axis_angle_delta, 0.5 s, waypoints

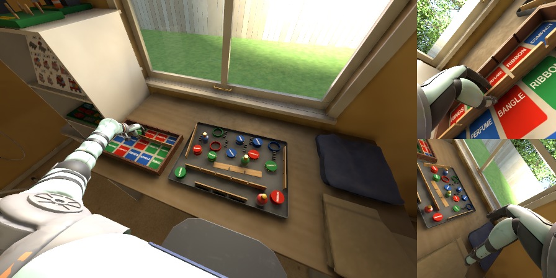R 298 -363 442, -1 0 -100, 92 39 -1, 81, tips 13 -10 103, 18 89 104, 3 90 105. L 485 586 40, 7 -4 -100, -100 5 -8, 14, tips 12 -26 105, 17 -53 106, 4 -52 105. Camera 102 26 664, 60 22 -77, 32 -95 -2

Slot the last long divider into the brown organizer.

right position: 0.0 0.0 0.0; rotation: 0.95 -0.32 -0.07 0.1
left position: -0.6 -1.3 4.0; rotation: -0.90 0.43 -0.01 0.4; gripper: 1.5; thumb: 0.0 0.1 0.0; index: 0.0 0.0 0.0; middle: 0.0 0.0 0.0
